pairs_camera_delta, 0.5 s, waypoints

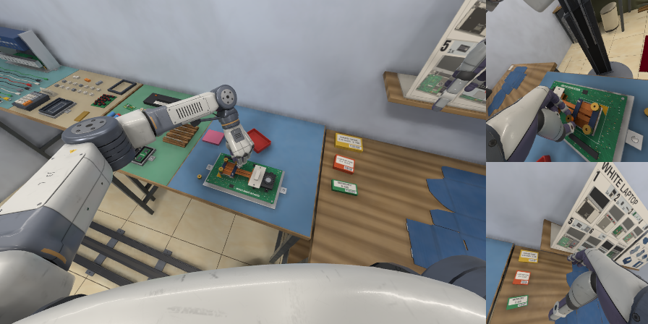R 416 -140 360, 0 59 81, 73 -55 40, 96, tips 15 -12 123, 21 106 124, 4 106 125, -13 107 122, -28 104 102. L -21 2 635, -1 58 82, -54 -69 49, 4, tips 14 -32 124, 16 -59 125, 7 -44 67, -10 -41 60, -22 -40 54. Base. Head -5 54. Camera 574, 0 -59 -81

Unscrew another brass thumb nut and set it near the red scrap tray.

R: position x=+0 y=+0 z=+0 | L: position x=+0 y=+0 z=+0 rotation rx=+0.1 ry=-35.9 rz=-50.6 grip=-4 thumb thumb_x=+1 thumb_y=-9 thumb_z=-2 index index_x=+2 index_y=+11 index_z=-3 middle middle_x=+0 middle_y=-1 middle_z=-4 ring ring_x=-1 ring_y=-2 ring_z=-3 little little_x=+0 little_y=-1 little_z=-2 | base forward=+0 left=+0 turn_left=+0.0
